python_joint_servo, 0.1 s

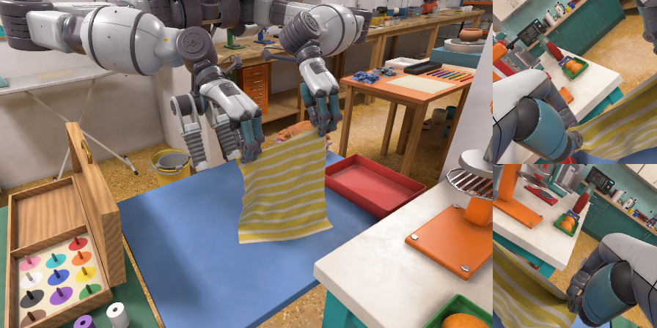R joints 121 61 -105 108 52 -53 63, 796 -300 255, 16 1 -99, 99 0 15, 0, tips 21 53 151, 29 70 153, 6 68 152. L joints 104 23 -83 97 42 -73 63, 814 -92 263, 16 0 -99, -96 24 -16, 0, tips 22 -53 151, 24 -71 154, 6 -64 152. Torso joints 485. Base. Camera 1302 -621 585, -73 46 -51, 55 83 -5
right.servo_j([2.105, 1.066, -1.831, 1.880, 0.903, -0.926, 1.096])
right.gripper.move(0.000)
right.move_thumb(0.021, 0.053, 0.151)
right.move_index(0.029, 0.070, 0.153)
right.move_middle(0.006, 0.068, 0.152)
left.servo_j([1.821, 0.402, -1.448, 1.685, 0.732, -1.280, 1.095])
left.gripper.move(0.000)
left.move_thumb(0.022, -0.053, 0.151)
left.move_index(0.024, -0.071, 0.154)
left.move_middle(0.006, -0.064, 0.152)
torso.move(0.485)
base.move(0.000, 0.000, 0.000)

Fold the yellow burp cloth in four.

right.servo_j([2.137, 1.035, -1.843, 1.839, 0.933, -0.903, 1.055])
right.move_thumb(0.026, 0.080, 0.137)
right.move_index(0.029, 0.051, 0.145)
right.move_middle(0.006, 0.061, 0.149)
left.servo_j([1.837, 0.413, -1.435, 1.672, 0.730, -1.294, 1.096])
left.move_thumb(0.026, -0.081, 0.137)
left.move_index(0.029, -0.047, 0.144)
left.move_middle(0.007, -0.059, 0.149)
